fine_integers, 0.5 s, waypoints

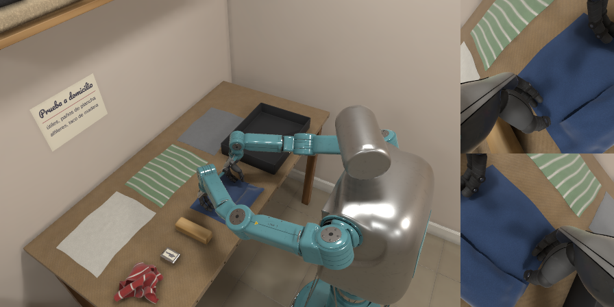R 610 -89 839, -49 0 -87, 87 0 -49, 33, tips 15 23 124, 21 71 125, 4 71 125. L 610 101 839, -49 0 -87, -87 0 49, 31, tips 15 -24 124, 21 -70 126, 4 -70 125. Base. Camera -8 806 2006, 43 -59 -68, -84 -55 -6
61035,-8873,83906,-19361,-19367,5085,3255,1493,2318,12428,2108,7068,12497,400,7078,12516,61008,10076,83867,19353,-19355,-5038,3111,1505,-2391,12430,2114,-6999,12557,419,-7007,12528,0,0,0

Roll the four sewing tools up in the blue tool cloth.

63724,-8834,84024,-20647,-20679,2986,4963,1490,1259,12428,2111,8008,12502,396,8019,12522,63729,9908,84077,20657,-20638,-3008,4824,1494,-1329,12432,2117,-7965,12563,415,-7970,12534,19,1,0
